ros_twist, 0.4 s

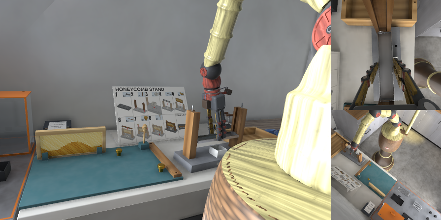R 471 -435 974, -7 -25 -97, -96 29 -1, 49. Base. Camera 23 361 1272, 67 -70 -24, -71 -70 7

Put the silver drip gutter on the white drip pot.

twist: {linear: {x: 0.001, y: -0.001, z: -0.001}, angular: {x: 0.00, y: 0.00, z: 0.00}}
gripper: {position: 0.062}
cmd_vel: {linear: {x: 0.000, y: 0.000}, angular: {z: 0.000}}
